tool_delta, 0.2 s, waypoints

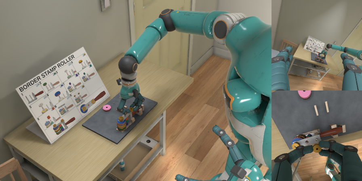R -66 916 1018, 0 100 -1, 76 1 65, 11, tips 0 -16 129, 12 13 130, -12 12 130. L 124 601 501, -69 7 72, 63 -43 65, 126, tips 0 75 145, 12 -74 147, -12 -74 147. Base. Camera 993, -3 62 78, 100 5 0

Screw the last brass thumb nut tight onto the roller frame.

R506499501500500500489t500505498i500497499m500496498 B500500500
